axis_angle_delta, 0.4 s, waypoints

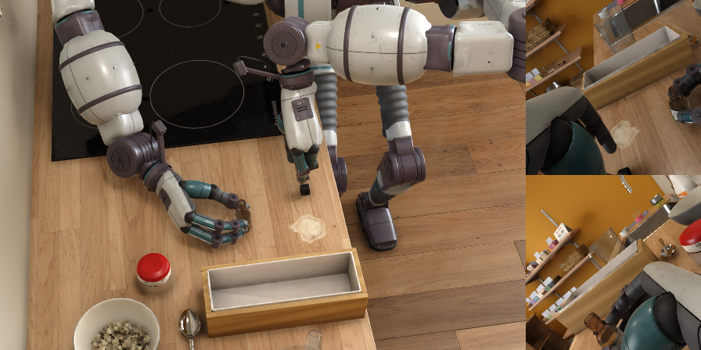R 595 -388 40, 21 95 -25, 98 -21 3, 25, tips 22 36 153, 30 81 154, 6 81 154. L 523 -261 86, 0 0 -100, -98 -17 0, 18, tips 22 -31 153, 22 -85 155, 9 -55 81. Camera 1590 -457 1418, -62 7 -78, 14 99 -2

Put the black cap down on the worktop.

right position: 0.0 0.0 -0.4; rotation: -0.97 0.05 -0.24 0.1; gripper: 1.0; thumb: 0.2 2.2 -0.7; index: 0.0 -1.4 -0.5; middle: 0.0 -0.8 -0.2
left position: -1.8 3.2 4.2; rotation: 0.81 0.58 0.09 0.1; gripper: 2.4; thumb: -0.1 0.4 0.0; index: 0.0 -0.4 -0.1; middle: 0.0 0.0 1.0
